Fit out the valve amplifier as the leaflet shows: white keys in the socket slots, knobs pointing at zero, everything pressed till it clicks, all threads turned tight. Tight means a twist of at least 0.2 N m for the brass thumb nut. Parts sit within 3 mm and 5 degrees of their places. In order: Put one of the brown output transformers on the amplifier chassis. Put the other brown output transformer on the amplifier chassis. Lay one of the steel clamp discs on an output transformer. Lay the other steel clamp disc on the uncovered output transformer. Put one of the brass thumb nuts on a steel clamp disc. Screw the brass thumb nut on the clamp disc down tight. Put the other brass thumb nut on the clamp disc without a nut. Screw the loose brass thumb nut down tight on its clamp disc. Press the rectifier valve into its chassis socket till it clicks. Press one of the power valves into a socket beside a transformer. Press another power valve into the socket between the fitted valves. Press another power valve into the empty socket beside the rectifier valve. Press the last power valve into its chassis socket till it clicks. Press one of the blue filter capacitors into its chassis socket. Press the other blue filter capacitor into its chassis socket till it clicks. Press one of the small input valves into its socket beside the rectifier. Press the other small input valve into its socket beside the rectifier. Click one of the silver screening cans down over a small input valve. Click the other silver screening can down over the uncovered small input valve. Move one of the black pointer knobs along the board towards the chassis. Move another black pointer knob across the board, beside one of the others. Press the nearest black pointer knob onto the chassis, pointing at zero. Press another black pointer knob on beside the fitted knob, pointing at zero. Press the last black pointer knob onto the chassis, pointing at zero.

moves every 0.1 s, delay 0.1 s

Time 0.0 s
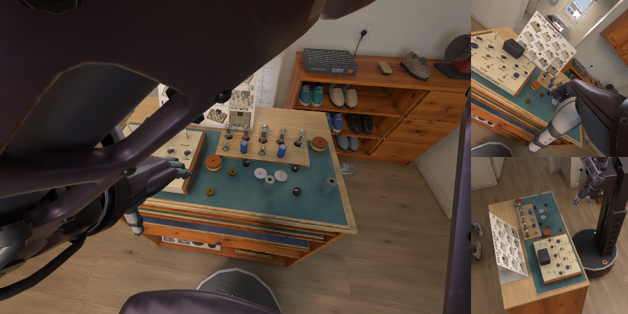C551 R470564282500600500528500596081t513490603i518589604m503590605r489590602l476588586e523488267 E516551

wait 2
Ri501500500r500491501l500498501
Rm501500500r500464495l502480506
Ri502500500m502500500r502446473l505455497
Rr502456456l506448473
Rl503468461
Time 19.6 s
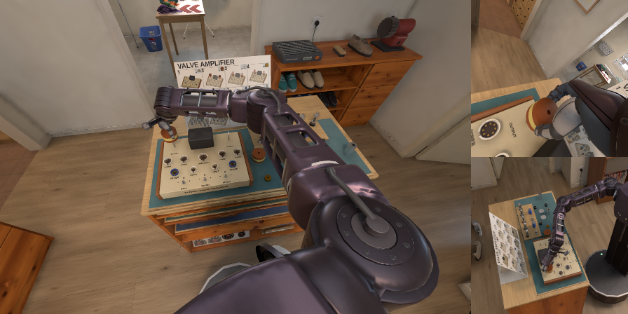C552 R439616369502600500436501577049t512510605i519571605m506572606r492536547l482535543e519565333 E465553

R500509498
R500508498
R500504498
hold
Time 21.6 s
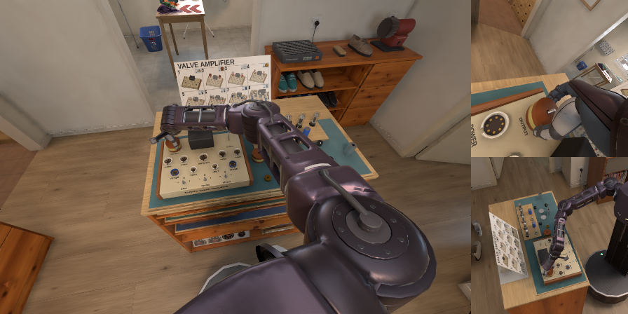C552 R439629369502600501436501577054t513507605i520573605m506574606r492536547l482535543e517571331 E465553

Rt500486499i500511500m500513499r500498505l501498504
Rt500492500i500507500m500507500r500499504l500499503
Rt499500500i500499499m500498499r500498504l501498504
Ri500496500r500499504l500499503
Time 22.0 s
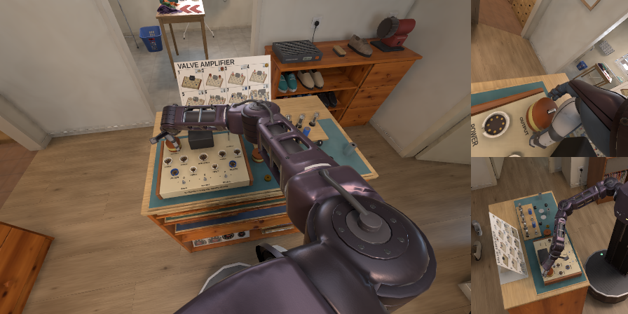C552 R439629369502600501436501577076t513495604i520584606m506585605r492535551l482534546e517571331 E465553

Rt500503501l500499503
Rr500501503
Rt500501500r500500501
Rr500500501l501500501
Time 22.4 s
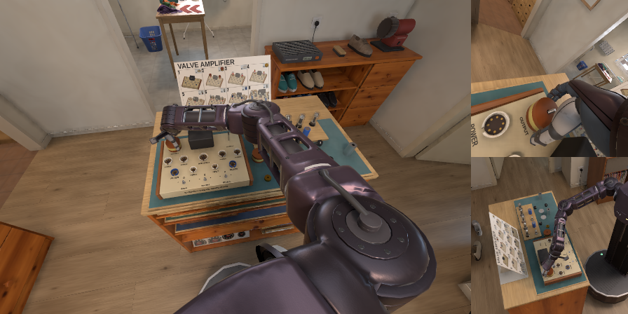C552 R439629369502600501436501577069t513499605i520580605m506580605r492534555l482533549e517571331 E465553

R500497499
R500484499
R503471499t500496500i500504500m500504501
R517465498
R534470497
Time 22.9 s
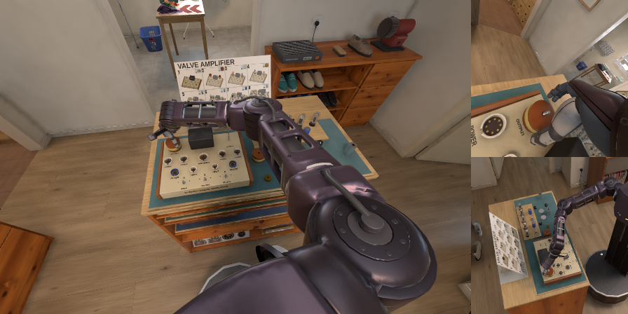C552 R440622369502600501436501577073t512497604i520582606m506582605r492534555l482533550e521567333 E465553

R548481497
R555493496499500500500e555492501
R558499495e558494496
R559500495499500500500e557494492
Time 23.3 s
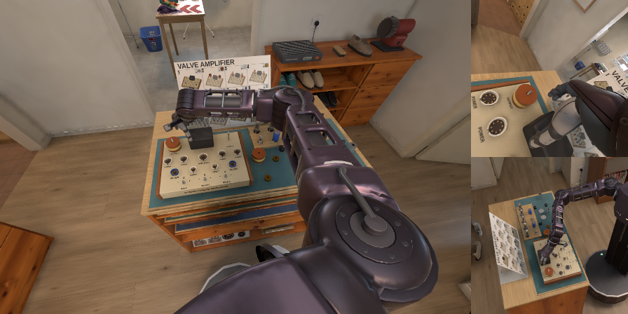C552 R460615368502600501436501577077t513495604i520584605m506584606r492534555l482533550e543563334 E465553

R558501496e555493488
R559502496500500500500
R559501495
R558500495499500501500
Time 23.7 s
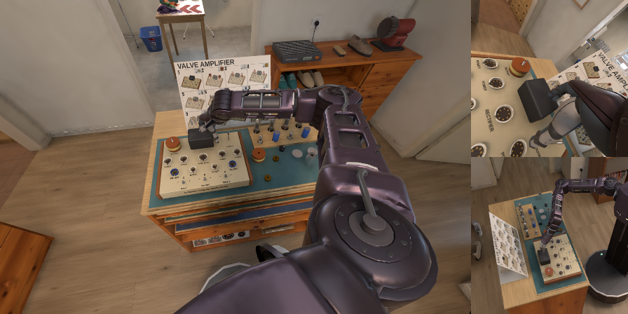C552 R484616367501600501436500577077t513495604i520584605m506584606r492534555l482533550e565561327 E465553

R558500496
R558501496
R558503496
R555507496500500500500
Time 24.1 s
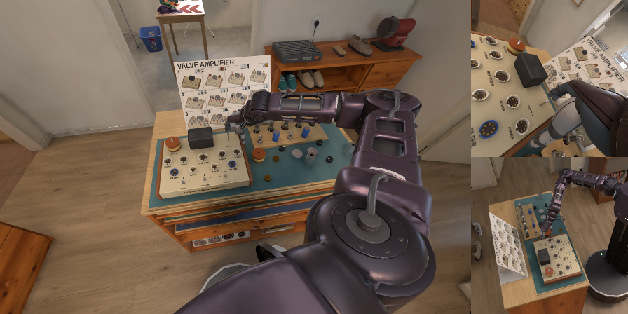C552 R508616365500600500436500577077t513495604i520584605m506584606r492534555l482533550e583556316 E465553

R545521497
R532536498
R517540499
R505534499
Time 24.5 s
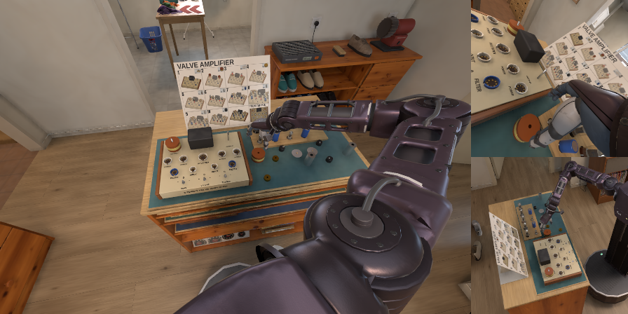C552 R524626364500600500436500577077t513495604i520584605m506584606r492534555l482533550e588555310 E465553

R500520499
R499507499
hold
hold
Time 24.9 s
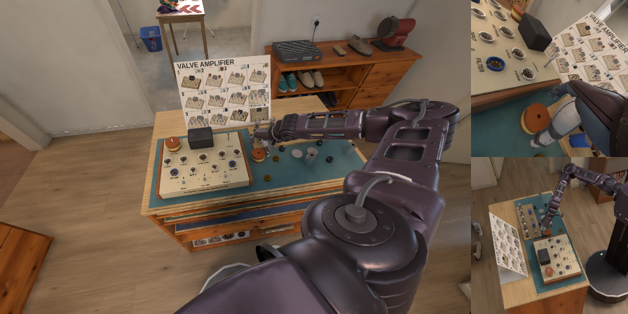C552 R525634364500600500436500577077t513495604i520584605m506584606r492534555l482533550e587557311 E465553

hold
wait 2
R498500501
hold
hold
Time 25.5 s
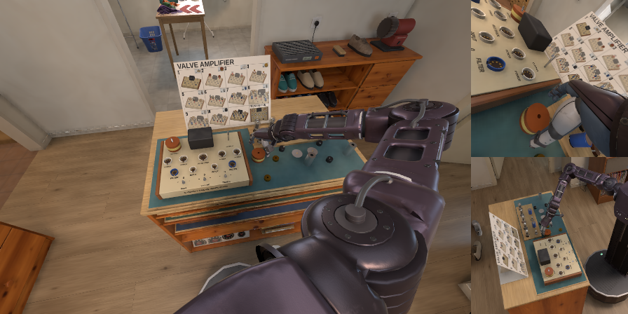C552 R525634365500600500436500577077t513495604i520584605m506584606r492534555l482533550e587557312 E465553

hold
hold
R499509499t500506500i500495500m500496500
R500519499
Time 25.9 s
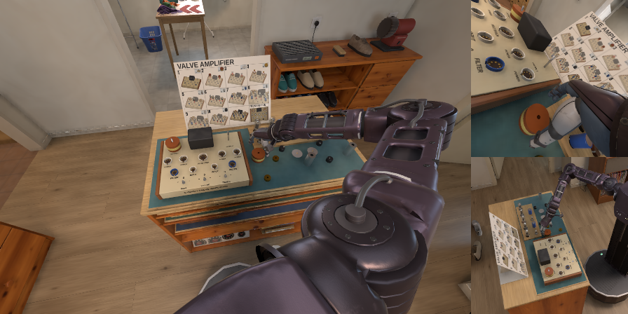C552 R525635365500600500436500577074t513496604i520583606m506583606r492534555l482533550e586558312 E465553

R500522499
R500517499i500501500m499500500
R499509499t500508500i500497500m500496499r500500499l500500499
Rt500501500i500498500m500497500r499500500l500501500
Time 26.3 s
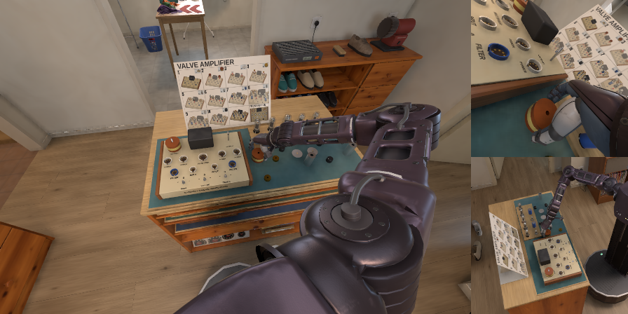C552 R525642365500600500436500577065t513502604i520579606m505580605r492534555l482533550e584561313 E465553

R499500499t500505501i500497500
Rt500505500i500496500m500495500r500500501l500500501
Rt500504500
Ri500496500m500495500
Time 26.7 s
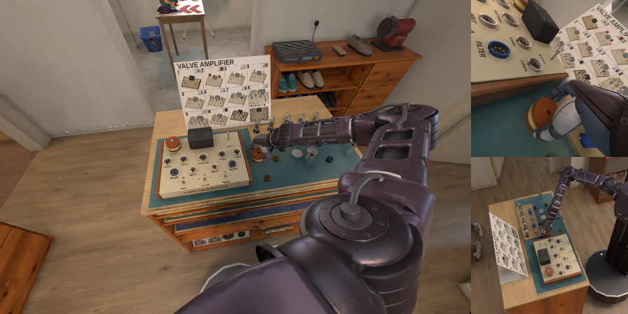C552 R525642365500600500436500577055t513507605i520574606m505574605r492534556l482533550e584561313 E465553

Rt500497500i500496500m500495500
Ri500496500m500495500
Ri500496500m500501500
Rt500508500m500497499l500500499
Rt501526497i499490499m500489498r500500498l500500498
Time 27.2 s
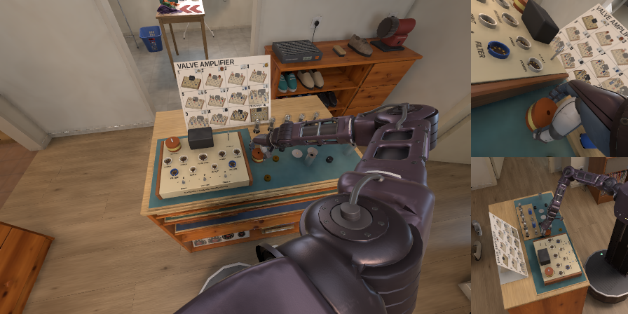C552 R525642365500600500436500577054t513505605i520571606m505572605r492534556l482533550e584561313 E465553

Rt503540490i499482497m499480495
Rt504542487i498479496m499479494r500500497l501500498
Rt504542485i498477495m499477493l501500498
Ri498477495m500476493r500500498
Rr500500498l500500498
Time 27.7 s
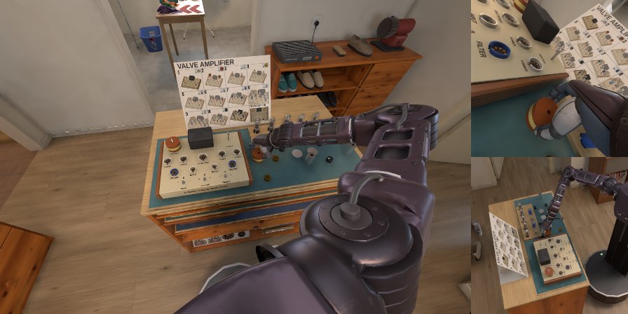C552 R525642365500600500436500577048t513509605i520569605m505570605r492533552l483533547e584561313 E465553

Rr500500498l500500498
hold
Rt503543486r500500498l500501498
hold
hold
Rr500501498l500501499
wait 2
R500486498
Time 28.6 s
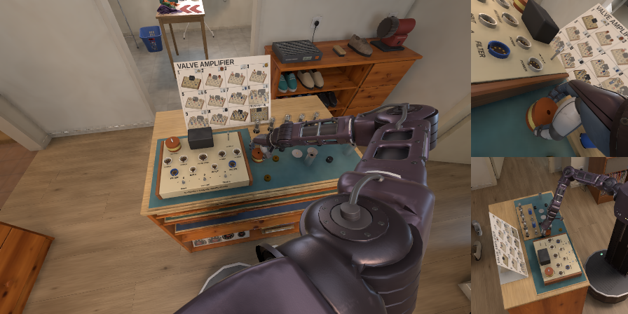C552 R525642365500600500436500577049t513509605i520569605m506570605r492534548l482535544e584561313 E465553

R499471499r499501499l500501499
R495457501
R490450502
R479453507
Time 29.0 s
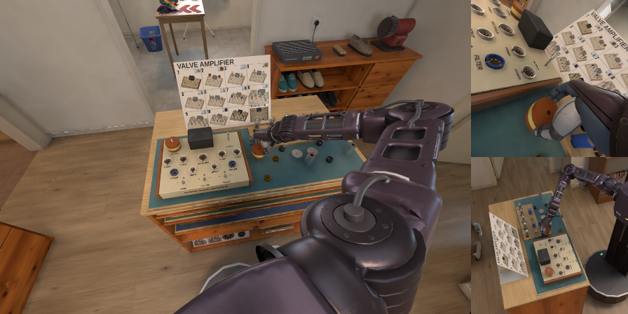C552 R524630365500600500437500577048t513509604i520569605m506570605r491535547l482536543e587556311 E465553

R467462513
R458473518e474504524
R454480521e468502527
R453483521
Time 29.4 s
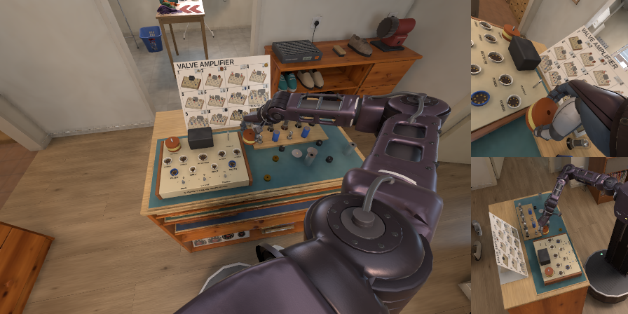C552 R511617371500600500436500577048t512509604i520569605m506570605r491535547l482536543e579557319 E465553

R456486518
R467494513
R479503508
R490504503
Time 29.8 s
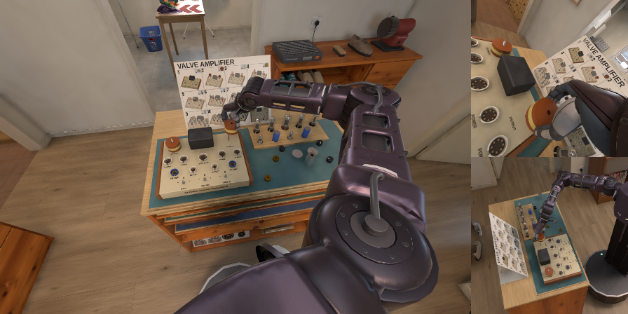C552 R496614378501600500436501577048t512509604i520569605m506570605r491535547l482536543e567558326 E465553

hold
hold
hold
hold
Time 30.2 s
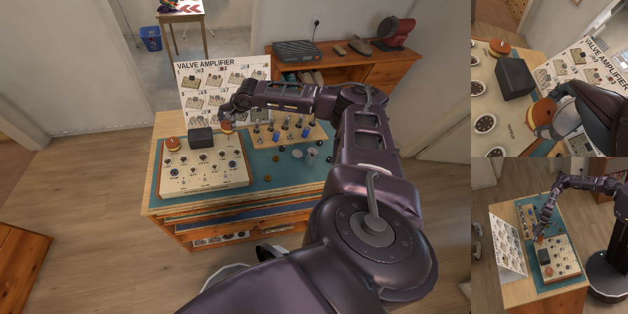C552 R494615379500600500436500577048t512509604i520569605m506570605r491535547l482536543e566559327 E465553

R499499498501500500500
R499501497502500499500
R499504497
R500507497t505543485m499477493r500501500
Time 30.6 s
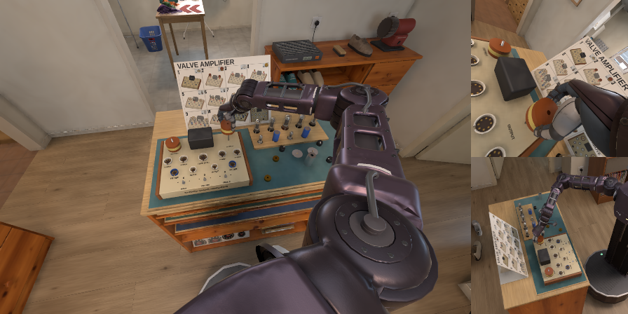C552 R494616379501600502436499577048t512509604i520569605m506570605r491535547l482536543e566559327 E465553

R500508498
R500507499
R499504499
hold
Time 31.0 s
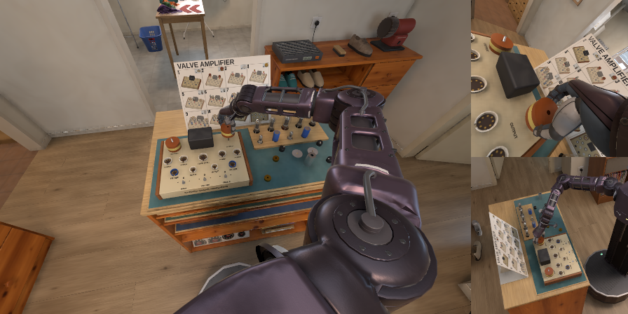C552 R494620379501600502436499577048t514509605i520569605m505570605r491536547l482536543e565561327 E465553

hold
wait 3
R500497497
hold
hold
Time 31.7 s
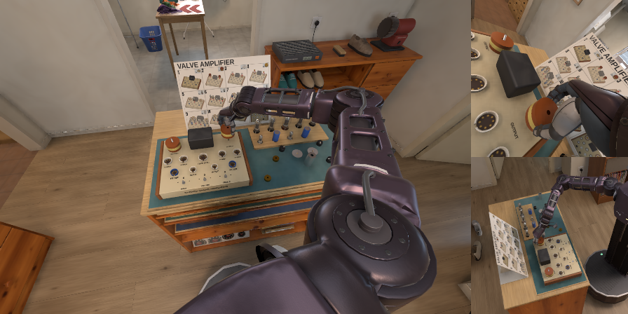C552 R494620378501600502436499577048t514509605i520569605m505570605r491536547l482536543e565561327 E465553

hold
R500510499
R500521499
R500524498t502543486
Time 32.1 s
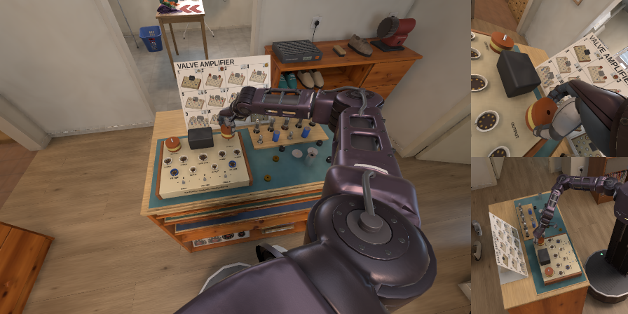C552 R494623379501600502436499577048t514509605i520569605m505570605r491536547l482536543e564563327 E465553

R500517498
R500509498
hold
hold
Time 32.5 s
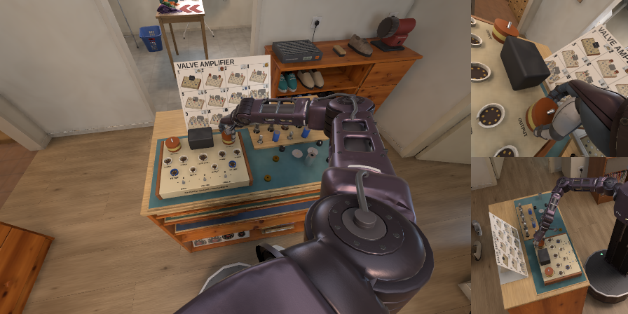C552 R494630378501600502436499577048t513508605i520569605m505570605r491536547l482536543e563565327 E465553

R500499498t502533492i498483498m500483496
Rt501512499i499494500m500494499
Rt500499500i500501500m500501500
Rt500497500i500503500m500503500
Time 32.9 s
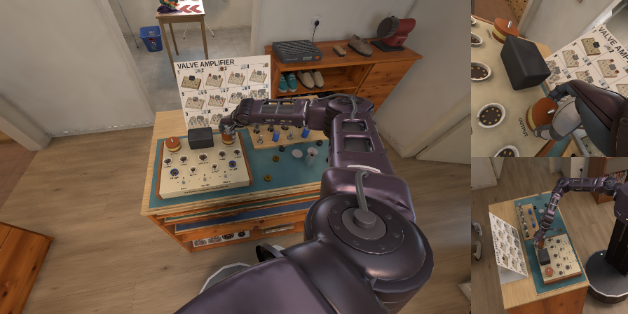C552 R494630379501600502436499577050t512508605i520570605m506571605r491536547l482536543e563565327 E465553

Rt500495500i500505500m500505500
Rt500486499i500513500m500514500r500500503l500498502
Rt500491499i500510500m500511500r500499503l501497503
Rt500496500i500503500m500503500r500498506l500499503
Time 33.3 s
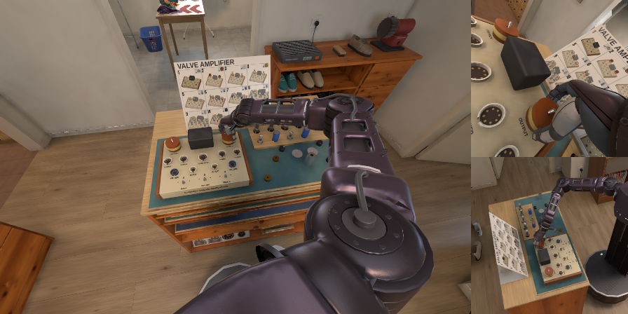C552 R494630379501600502436499577070t512498604i520580606m506581606r491536548l482534544e564565327 E465553

Rt500502500r500499503l500500502
Rr500500503l500500502
Rt500502500r500500502l500500503
Rm500499500
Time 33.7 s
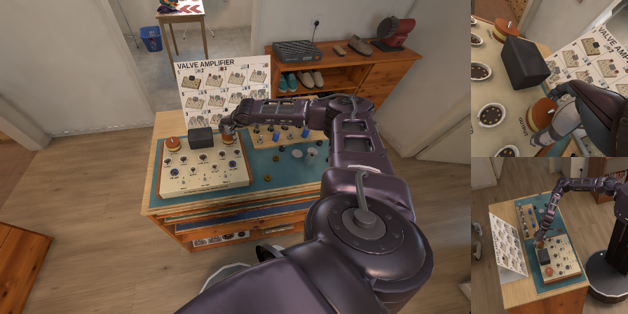C552 R494630379501600502436499577070t512498604i520580606m506580605r491534553l482533547e564565327 E465553

Rr500500502
hold
Rr500500501l501500501
R499500499
hold
Rl500499501
hold
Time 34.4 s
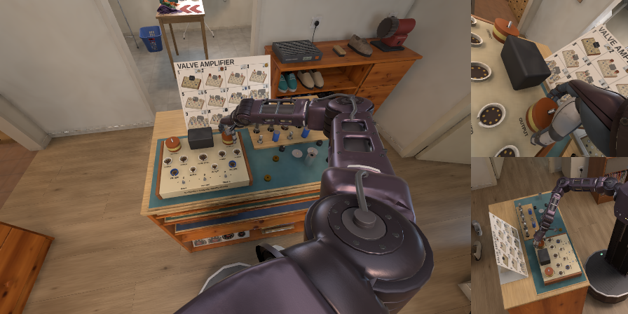C552 R494630379501600502436499577069t512499604i520580606m505580605r492534555l482533550e563565327 E465553

hold
R500485499
R503471499500501500500t500506501i500497500m500495500
R518468496500506500500
R536476494500511500500t500505500i500497500m500495500
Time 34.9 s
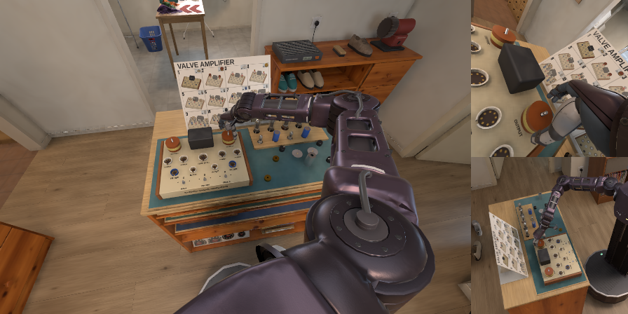C552 R497621378501600502439499579062t512502605i520577606m505576605r492534555l482533550e567562326 E465553

R549492492500515500500i500497500
R554505492499516500500t500502500i500499500m500498500
R555512491499517500500t501514500i499493500m500492499r500500498l501500498
R555513492500517500500t500504500i500499500m500498500r500499500l500500499
